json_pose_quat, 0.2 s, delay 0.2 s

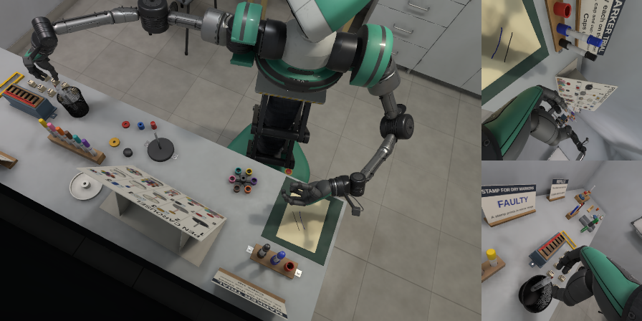R 221 -878 198, 0 9 -100, -2 -100 -9, 32, tips 15 23 124, 24 71 126, 6 70 126, -10 40 66, -21 39 60. L 486 23 194, 2 -92 39, -36 35 86, 32, tips 15 -23 124, 24 -70 125, 6 -70 125, -10 -41 66, -21 -39 60. Base. Camera 848 -139 1072, -44 -1 -90, -16 98 7
{"right": {"position": [0.221, -0.878, 0.198], "rotation": [0.043, -0.999, 0.013, -0.001], "gripper": 0.032, "thumb": [0.015, 0.023, 0.124], "index": [0.024, 0.071, 0.126], "middle": [0.006, 0.070, 0.126], "ring": [-0.010, 0.040, 0.066], "little": [-0.021, 0.039, 0.060]}, "left": {"position": [0.486, 0.023, 0.194], "rotation": [0.818, 0.546, -0.092, 0.158], "gripper": 0.032, "thumb": [0.015, -0.023, 0.124], "index": [0.024, -0.070, 0.125], "middle": [0.006, -0.070, 0.125], "ring": [-0.010, -0.041, 0.066], "little": [-0.021, -0.039, 0.060]}, "base": [0.000, 0.000, 0.000]}

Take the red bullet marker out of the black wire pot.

{"right": {"position": [0.216, -0.888, 0.173], "rotation": [0.037, -0.999, 0.026, 0.000], "thumb": [0.015, 0.022, 0.124], "little": [-0.021, 0.039, 0.059]}, "left": {"position": [0.487, 0.023, 0.194], "thumb": [0.014, -0.023, 0.124], "index": [0.024, -0.071, 0.125], "middle": [0.006, -0.069, 0.125], "ring": [-0.010, -0.041, 0.065], "little": [-0.021, -0.039, 0.059]}}
